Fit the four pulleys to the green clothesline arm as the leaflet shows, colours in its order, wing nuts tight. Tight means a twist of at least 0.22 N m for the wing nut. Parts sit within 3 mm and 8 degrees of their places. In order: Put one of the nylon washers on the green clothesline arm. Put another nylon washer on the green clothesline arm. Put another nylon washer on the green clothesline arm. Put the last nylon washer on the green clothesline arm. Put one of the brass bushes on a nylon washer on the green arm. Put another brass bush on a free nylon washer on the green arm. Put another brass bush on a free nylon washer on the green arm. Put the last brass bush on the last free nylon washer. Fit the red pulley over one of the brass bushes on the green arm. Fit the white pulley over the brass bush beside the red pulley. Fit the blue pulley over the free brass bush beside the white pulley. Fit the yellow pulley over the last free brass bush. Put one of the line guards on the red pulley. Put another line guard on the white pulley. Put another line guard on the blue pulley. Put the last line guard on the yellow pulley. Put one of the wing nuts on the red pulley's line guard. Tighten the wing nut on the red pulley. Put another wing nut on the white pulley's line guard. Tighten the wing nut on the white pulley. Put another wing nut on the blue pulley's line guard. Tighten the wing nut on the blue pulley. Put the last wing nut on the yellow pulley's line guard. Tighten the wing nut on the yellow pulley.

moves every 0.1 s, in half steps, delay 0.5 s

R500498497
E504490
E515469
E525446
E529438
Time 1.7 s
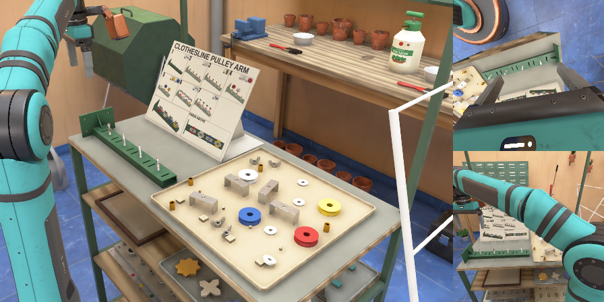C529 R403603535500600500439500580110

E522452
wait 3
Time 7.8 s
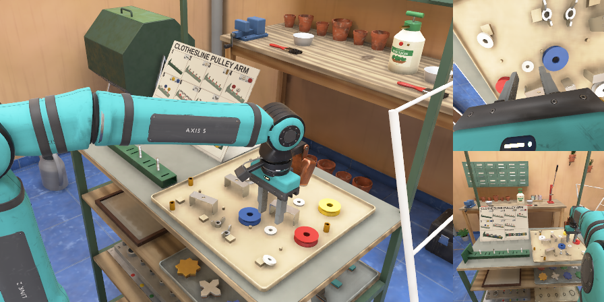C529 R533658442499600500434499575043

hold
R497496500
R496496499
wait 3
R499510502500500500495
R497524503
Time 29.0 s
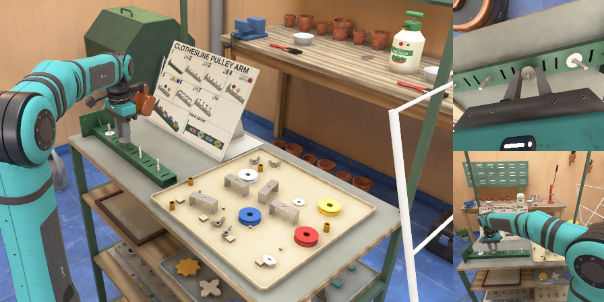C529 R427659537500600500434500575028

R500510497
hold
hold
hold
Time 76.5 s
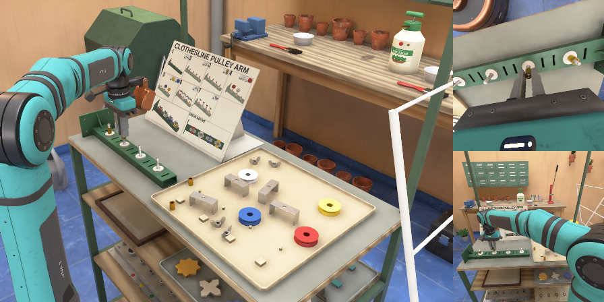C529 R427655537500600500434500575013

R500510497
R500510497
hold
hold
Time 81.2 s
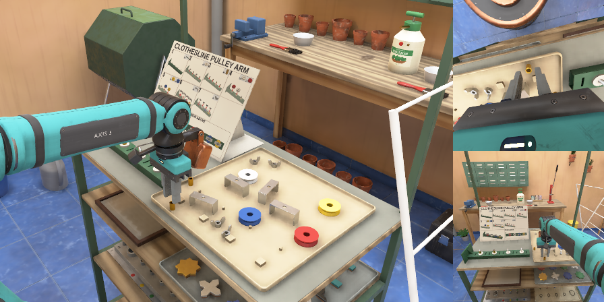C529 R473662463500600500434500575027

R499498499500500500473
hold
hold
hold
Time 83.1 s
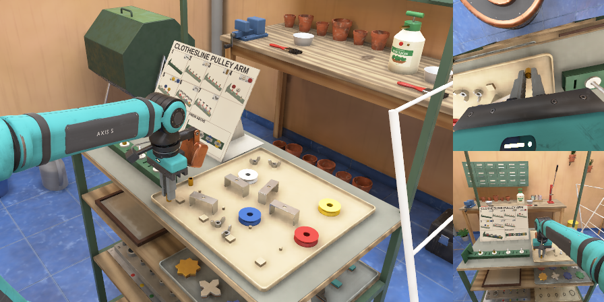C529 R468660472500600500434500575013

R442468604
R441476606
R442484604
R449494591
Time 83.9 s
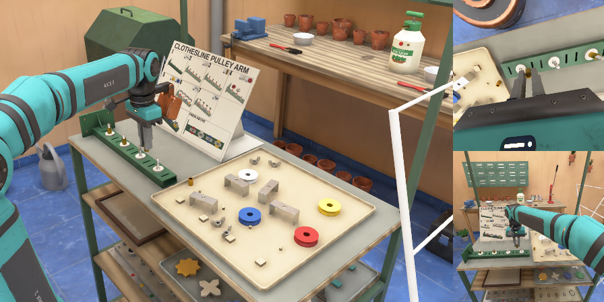C529 R450646506500600500434501575013

hold
hold
hold
R500498497
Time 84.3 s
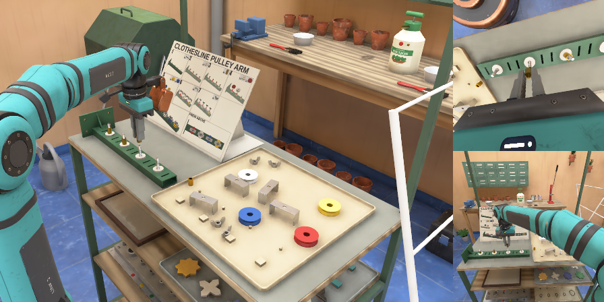C529 R443648519500600500434500575013

hold
hold
R501498496
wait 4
R499500499
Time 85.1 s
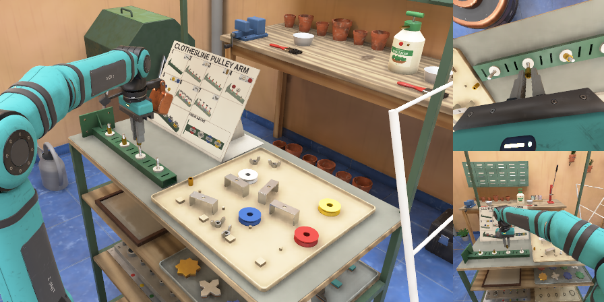C529 R443649519500600500434500575013

R499504499
R499508499
R500510497
R500510497
R500510497
R500510497
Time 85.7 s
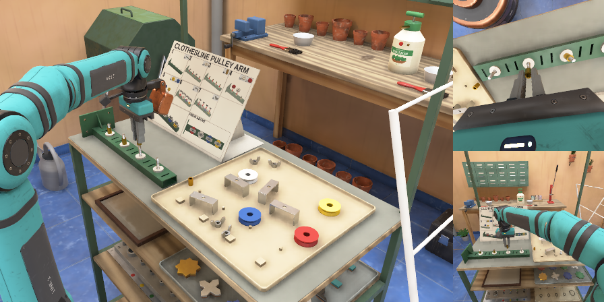C529 R443650519500600500434500575013

R500510497
R500510497
R500510497
R500510497
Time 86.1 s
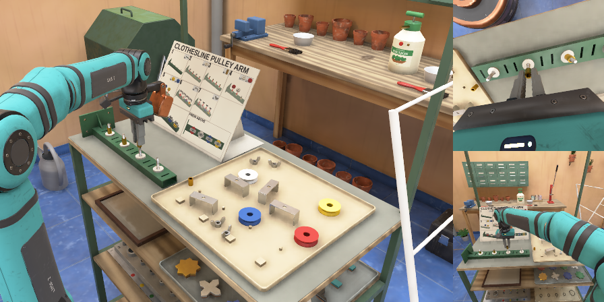C529 R443652519500600500434500575013

R499510499
R499510499
R500510497
R500510497
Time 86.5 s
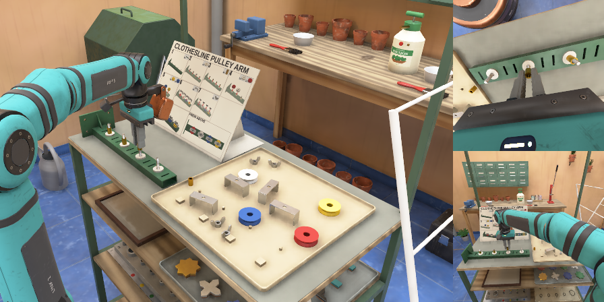C529 R443654519500600500434500575013

R500510497
R500510497
R500508497
hold
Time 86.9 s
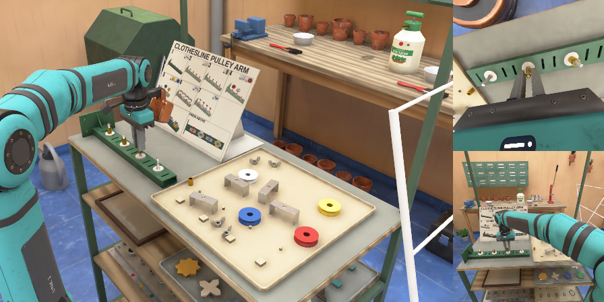C529 R443657519500600500434500575013

hold
R499500499500500500514
R499500499500500500509
hold
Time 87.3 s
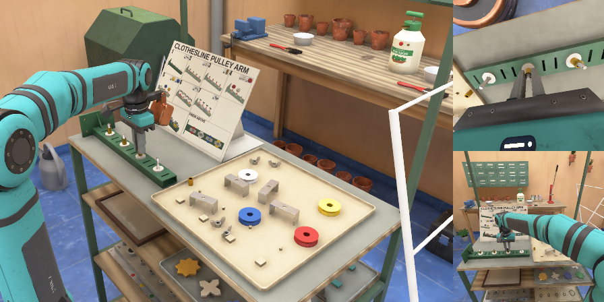C529 R443659519500600500434500575013

hold
R500494497
R500478497
R504460498
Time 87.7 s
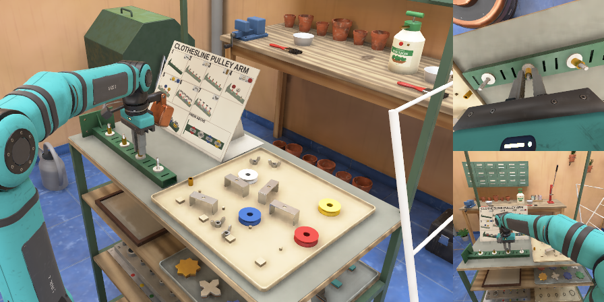C529 R443660519500600500434500575027

R519448503
R533450508500500500505
R539466510
R542486507
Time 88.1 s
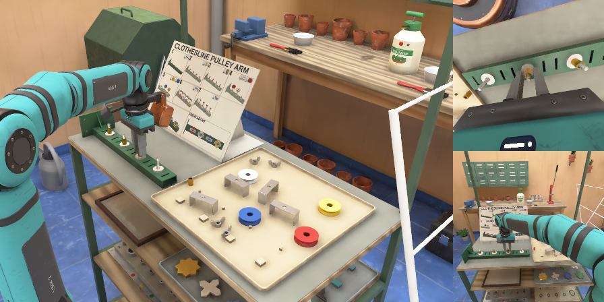C529 R443659519500600500434500575022

R556502491
R575510470
R583514440
R584514417
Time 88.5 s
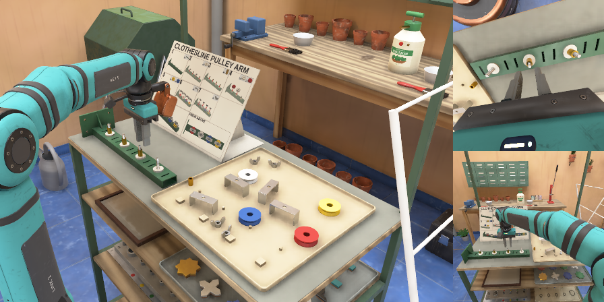C529 R447651521500600500434500575027

R582514404
R581516403500500497500
R575516409
R569514419
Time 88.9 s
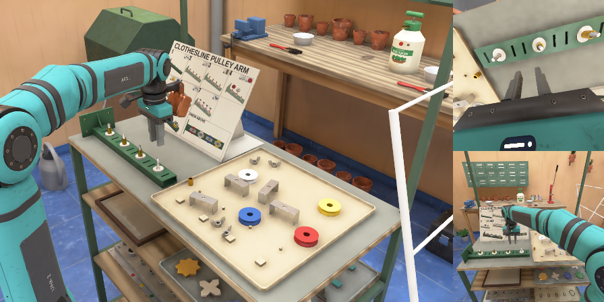C529 R458652518499600500434500575027

R551510436
R536506457
R517502478
R506500490
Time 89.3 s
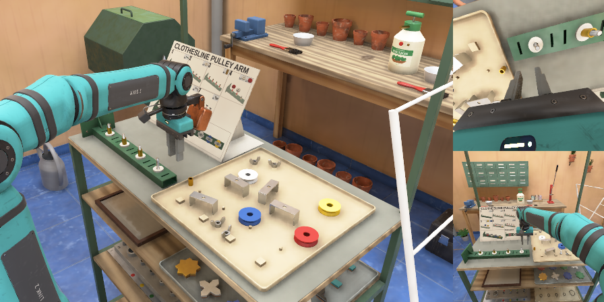C529 R475655500499600500434499575027

hold
hold
hold
R499516499
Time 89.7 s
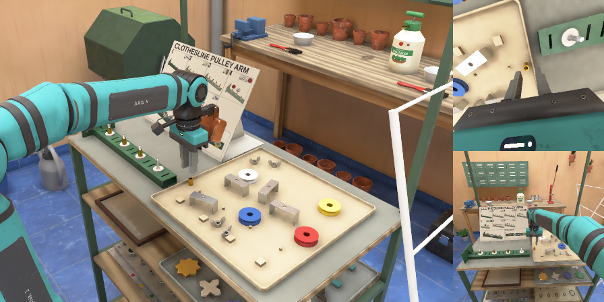C529 R482657492500600500434500575027

R499534499
R499542499
R500536497
hold
R499508499
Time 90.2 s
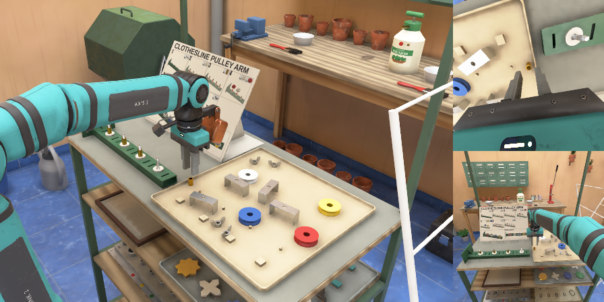C529 R482658491500600500434500575027

R499500499
R499498499500500500473
hold
R499498499
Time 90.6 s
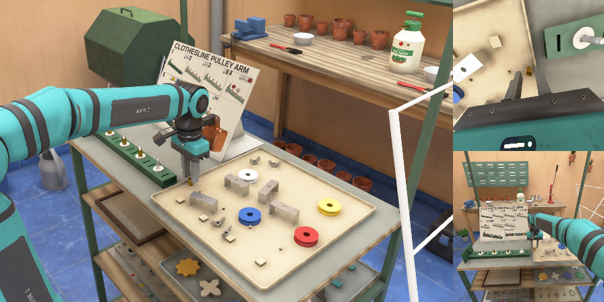C529 R483665491500600500434500575027

hold
hold
hold
R494480500
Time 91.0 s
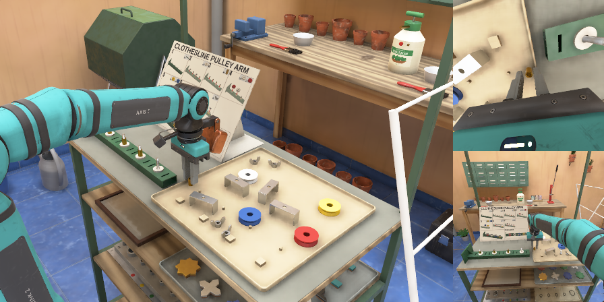C529 R482665491500600500434500575013

R486460504
R460440515
R432430528
R412428537
R407432538
R418448535
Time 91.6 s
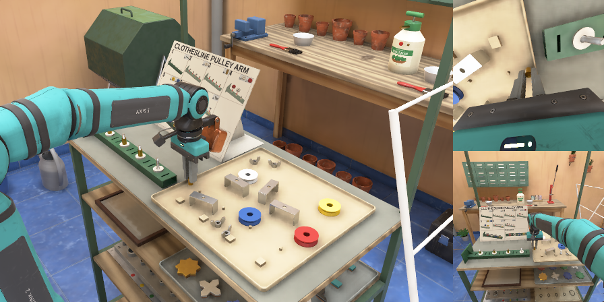C529 R482662491500600500434500575013

R434468527
R457494518
R476514509
hold
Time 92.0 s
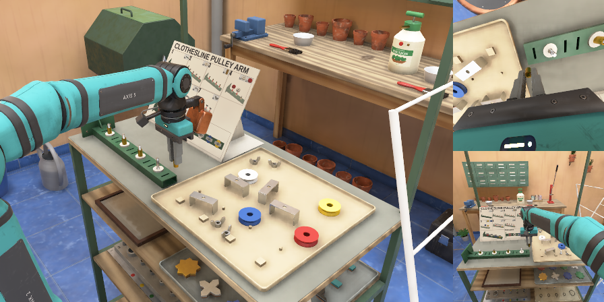C529 R468650497501600500434501575013

R499508499
hold
hold
hold
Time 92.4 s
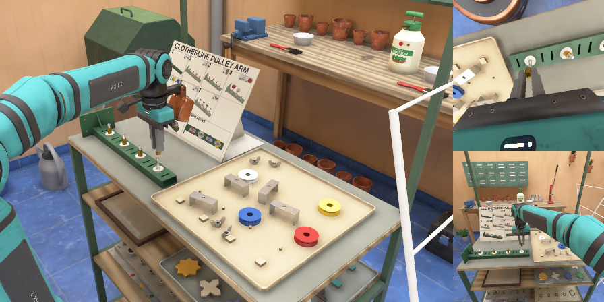C529 R459647501501600500434501575013

hold
R499500499
R499504499
R499508499
R499510499
R499512499
R500512497
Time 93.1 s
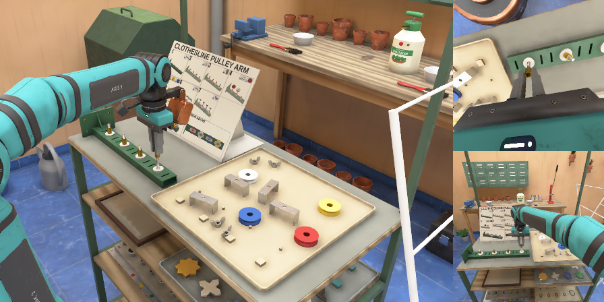C529 R459649501500600500434500575013

R500510497
R500510497
R499510499
R499510499
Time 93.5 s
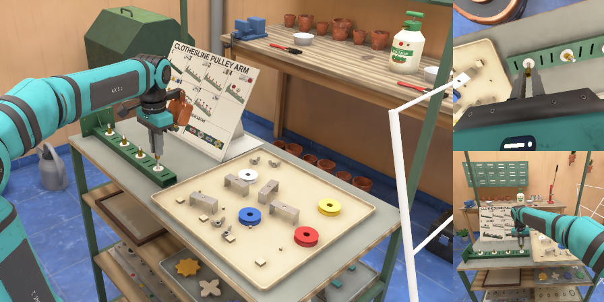C529 R459650502500600500434500575013

R499510499
R499510499
R499510499
R500510497
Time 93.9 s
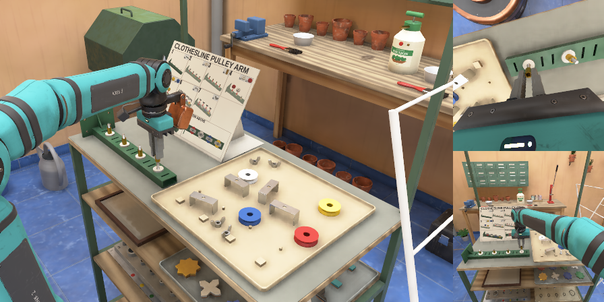C529 R459653501500600500434500575013

R500510497
R500510497
R499510499
R499510499
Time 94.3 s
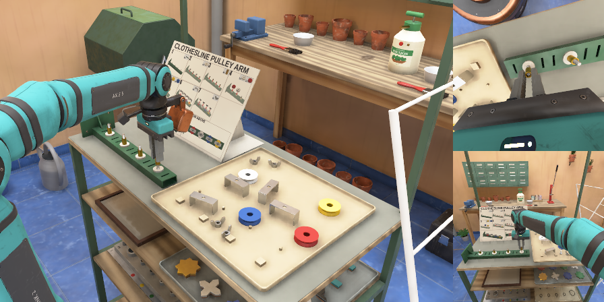C529 R459655502500600500434500575013

hold
hold
hold
R500500497500500500515
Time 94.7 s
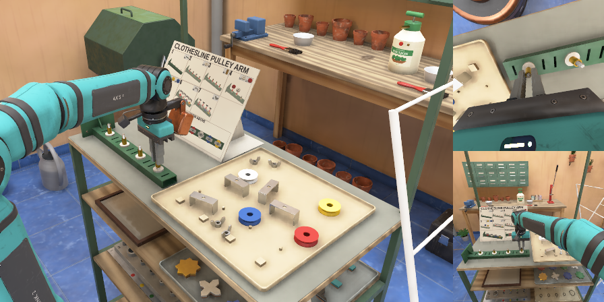C529 R459657501500600500434500575013

R500500497500500500509
hold
hold
R499488499
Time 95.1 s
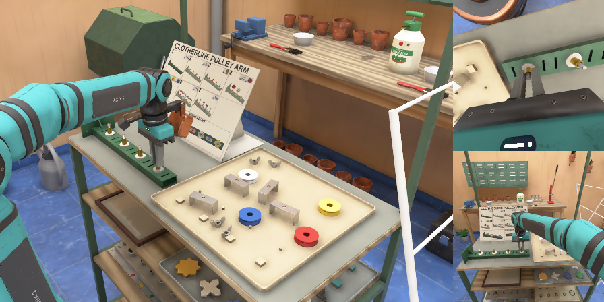C529 R459658502500600500434500575013

R499470499
R504448496
R515430486500496500500
R537428471500490500540
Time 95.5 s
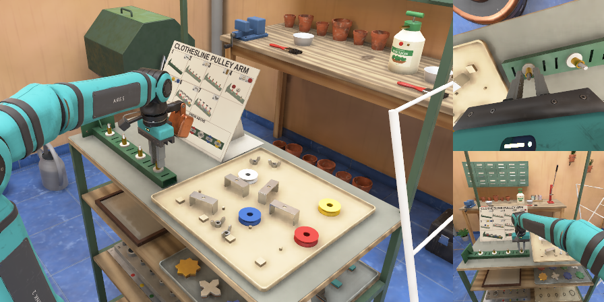C529 R459659501500600500434500575022

R563440454500482500540
R584460439500478500535
R596478432500474500500
R600494428500474500500
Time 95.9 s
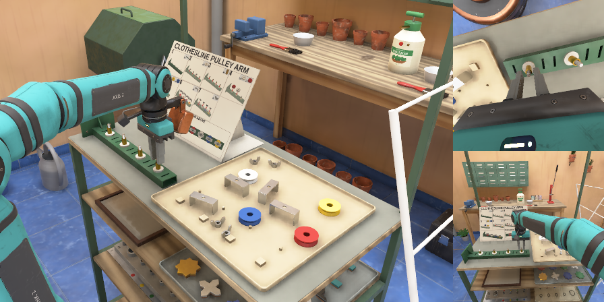C529 R459654501500600500434500575022

R602508428499474498500
R601516428499474498500
R599518428499474498500
R599518429501472497500
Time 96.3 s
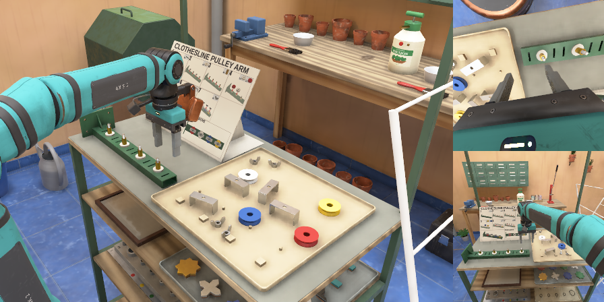C529 R469644494500600500427500568068

R599518428501472497500
R600520429499474498500
R601520428499474498500
R602520429497474499500
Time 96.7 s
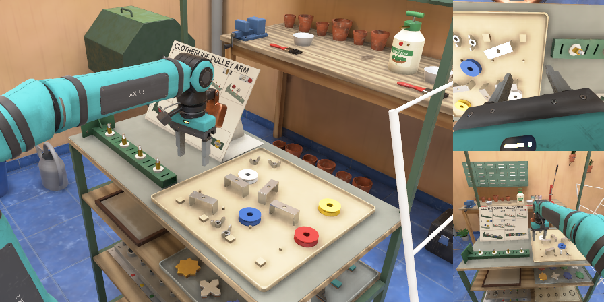C529 R490644480499600500416499554068

R601518428499474498500
R601520429499474498500
R600518428499472498500
R600518429498472499500
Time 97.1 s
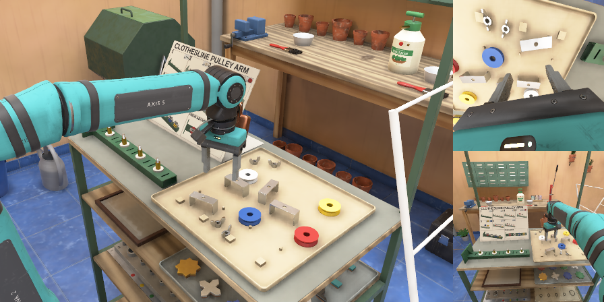C529 R508648468499600501408499539068

R599520428498474498500
R596520432498474498500
R589516437500476498500
R572514448498480498500
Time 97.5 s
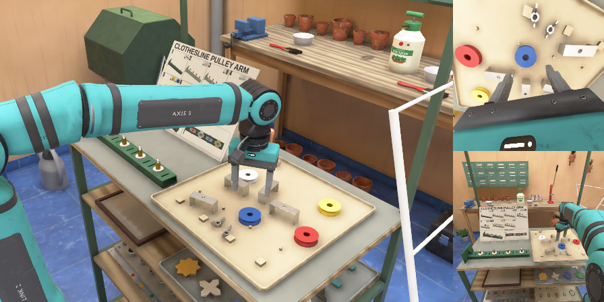C529 R524651456499600501403499525068

R551510464498486498500
R528504478
R512500490
hold
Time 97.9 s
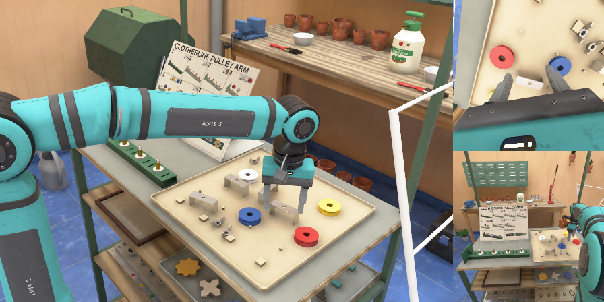C529 R545655442499600501400499506068

hold
hold
hold
hold
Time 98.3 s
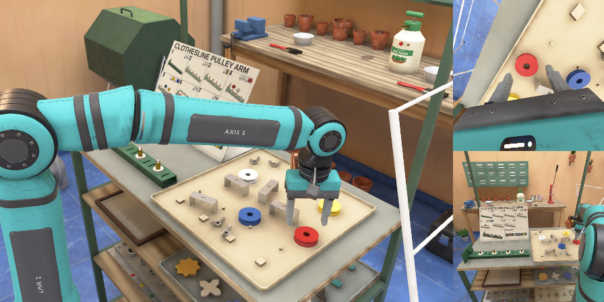C529 R554657436500600500400500498068

R496498502
R496498504
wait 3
R498510500
R498524500
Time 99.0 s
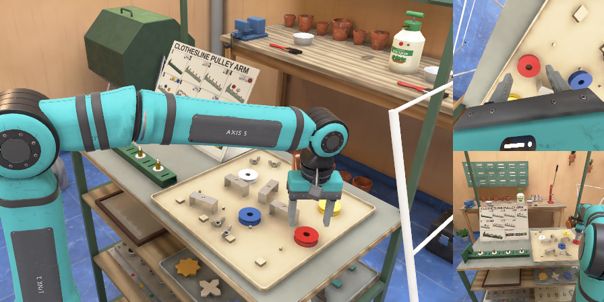C529 R554657436500600500400500498068

R498542500
R498550500
R498544500
R496530500
R496514500
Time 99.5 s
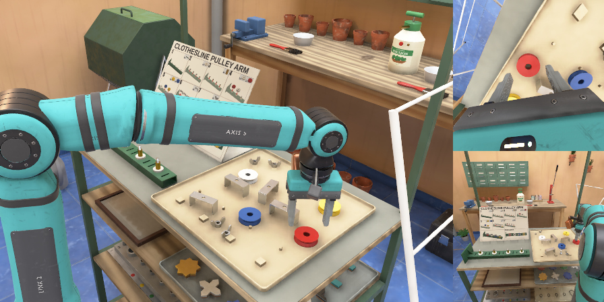C529 R554657436500600500400500498068

hold
hold
R498498500500500500475
hold
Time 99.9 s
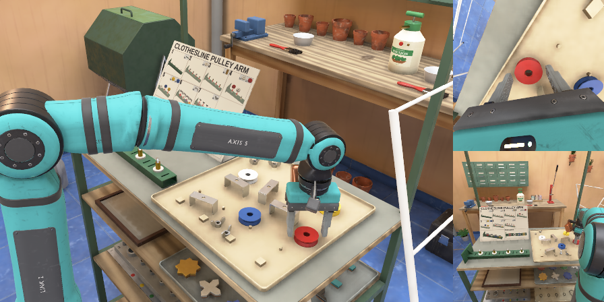C529 R554667436500600500400500498068

hold
hold
hold
hold
